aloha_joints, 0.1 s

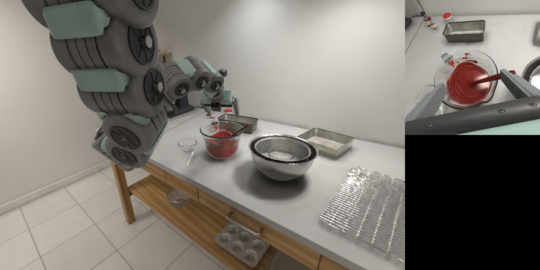R joints -23 7 -30 37 -53 -33 133, 648 198 1123, 67 28 -69, 39 -92 0, 110. Torso joints 407. Base. Camera -32 -313 1391, 67 63 -40, 67 -74 -5
[-0.401, 0.129, -0.520, 0.638, -0.922, -0.576, 2.327, 1.00, 0.407, 0.000, 0.000, 0.000]

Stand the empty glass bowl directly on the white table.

[-0.401, 0.129, -0.520, 0.638, -0.923, -0.576, 2.328, 1.00, 0.407, 0.003, -0.032, 0.000]
